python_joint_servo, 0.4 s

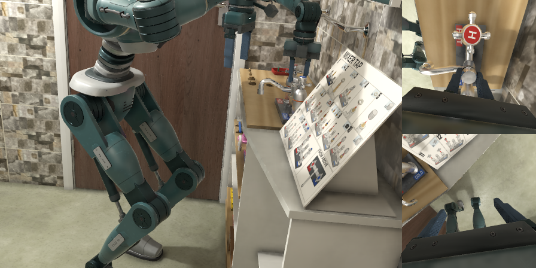R joints 90 37 -71 112 -83 107 -104, 397 -125 968, 0 0 -100, 0 -100 0, 110. L joints 101 34 -107 89 100 -80 154, 511 164 870, 1 0 -100, 98 19 1, 33. Torso joints 304. Base. Camera 751 -1166 1204, -36 85 -38, 91 41 7
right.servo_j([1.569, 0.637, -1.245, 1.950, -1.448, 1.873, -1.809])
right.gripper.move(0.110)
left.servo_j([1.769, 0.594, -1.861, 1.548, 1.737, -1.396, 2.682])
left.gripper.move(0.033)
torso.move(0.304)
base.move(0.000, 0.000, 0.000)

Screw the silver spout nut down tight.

right.servo_j([1.568, 0.637, -1.246, 1.951, -1.449, 1.872, -1.809])
left.servo_j([1.748, 0.601, -1.835, 1.549, 1.721, -1.406, 1.969])
left.gripper.move(0.021)
